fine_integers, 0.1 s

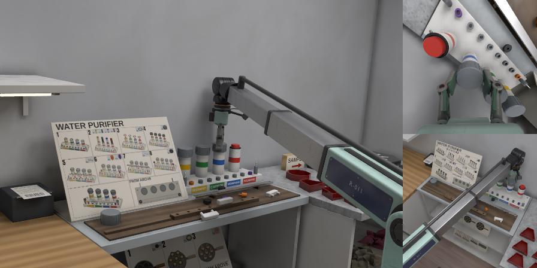R 992 -265 147, 0 0 -100, -71 71 0, 55. Base. Camera -327 943 495, 75 -64 -17, -64 -77 6
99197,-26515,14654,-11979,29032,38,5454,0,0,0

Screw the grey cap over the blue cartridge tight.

99193,-26511,14564,-2010,31335,31,4502,-24,0,0
